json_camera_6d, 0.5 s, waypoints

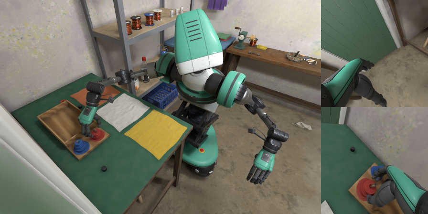R -340 119 828, 1 73 68, -42 62 -66, 49, tips 15 15 124, 24 78 125, 6 79 125, -10 41 66, -22 39 59. L 474 323 825, 1 73 68, 59 -56 58, 96, tips 15 12 123, 21 -106 124, 4 -106 125, -13 -107 122, -28 -104 102. Base. Camera 1488, -1 -73 -68
{"right": {"position": [-0.340, 0.119, 0.828], "rotation": [0.908, 0.281, -0.312, -0.420, 0.619, -0.664], "gripper": 0.049, "thumb": [0.015, 0.015, 0.124], "index": [0.024, 0.078, 0.125], "middle": [0.006, 0.079, 0.125], "ring": [-0.010, 0.041, 0.066], "little": [-0.022, 0.039, 0.059]}, "left": {"position": [0.474, 0.323, 0.825], "rotation": [-0.806, -0.396, 0.440, 0.592, -0.556, 0.584], "gripper": 0.096, "thumb": [0.015, 0.012, 0.123], "index": [0.021, -0.106, 0.124], "middle": [0.004, -0.106, 0.125], "ring": [-0.013, -0.107, 0.122], "little": [-0.028, -0.104, 0.102]}, "base": [0.000, 0.000, 0.000]}

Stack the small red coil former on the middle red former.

{"right": {"position": [-0.341, 0.088, 0.798], "rotation": [0.908, 0.281, -0.312, -0.419, 0.619, -0.664], "gripper": 0.049, "thumb": [0.015, 0.015, 0.124], "index": [0.024, 0.078, 0.126], "middle": [0.006, 0.078, 0.125], "ring": [-0.010, 0.041, 0.066], "little": [-0.021, 0.039, 0.059]}, "left": {"position": [0.474, 0.323, 0.825], "rotation": [-0.806, -0.396, 0.440, 0.592, -0.556, 0.584], "gripper": 0.096, "thumb": [0.015, 0.012, 0.123], "index": [0.021, -0.106, 0.124], "middle": [0.004, -0.106, 0.125], "ring": [-0.013, -0.107, 0.122], "little": [-0.028, -0.104, 0.102]}, "base": [0.000, 0.000, 0.000]}
